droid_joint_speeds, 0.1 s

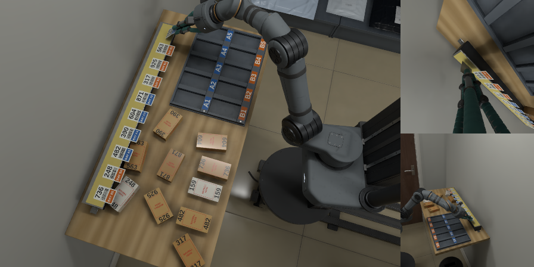R joints 14 37 30 79 35 47 10, 685 -396 54, 73 -15 -67, -66 13 -74, 6. Torso joints 606. Camera 516 374 1028, 3 -34 -94, -99 -10 0

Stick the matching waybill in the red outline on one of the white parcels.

[-0.36, 0.17, -0.53, 0.56, -0.30, -0.09, 0.42, 1.00, 0.000]
